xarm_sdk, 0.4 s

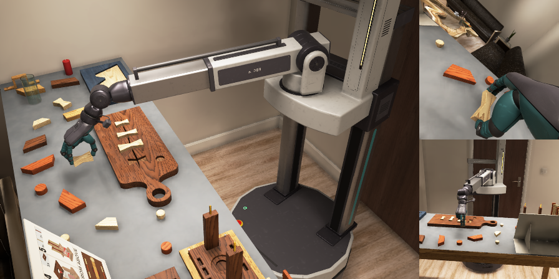R 804 -326 98, 0 1 -100, 98 -20 0, 61, tips 15 9 122, 24 85 123, 7 86 123, -8 28 64, -17 31 56. Base. Camera 1156 814 1018, -50 -61 -61, -76 64 -2
arm.set_servo_cartesian([804.3, -326.5, 98.1, -179.9, -0.3, 78.7])
arm.set_gripper_position(559)
arm.move_thumb(14.8, 9.5, 122.0)
arm.move_index(23.6, 85.5, 122.9)
arm.move_middle(6.7, 85.9, 122.8)
arm.move_ring(-7.8, 28.3, 64.0)
arm.move_little(-17.0, 31.2, 56.1)
base.move(0.0, 0.0, 0.0)

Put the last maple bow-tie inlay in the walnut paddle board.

arm.set_servo_cartesian([748.7, -312.3, 92.2, -179.6, -0.6, 75.5])
arm.set_gripper_position(425)
arm.move_thumb(16.2, 24.4, 120.0)
arm.move_index(23.5, 76.7, 123.1)
arm.move_middle(6.4, 77.8, 121.8)
arm.move_ring(-8.0, 28.4, 63.4)
arm.move_little(-16.5, 30.7, 57.6)
